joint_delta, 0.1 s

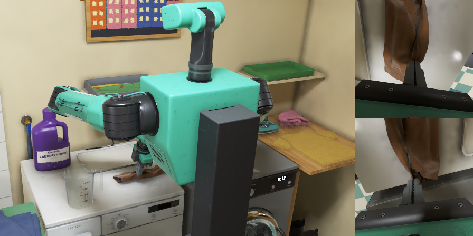R joints 53 39 -85 114 44 -81 -13, 486 -136 65, 21 1 -98, 98 -1 21, 2. L joints 81 12 -119 104 59 -69 13, 479 3 64, 22 6 -97, -98 2 -22, 1. Torso joints 802. Base. Camera -1005 691 991, 80 -47 -38, -49 -87 5

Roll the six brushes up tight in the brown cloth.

R500501497522479486519502 L509501498521484486522502
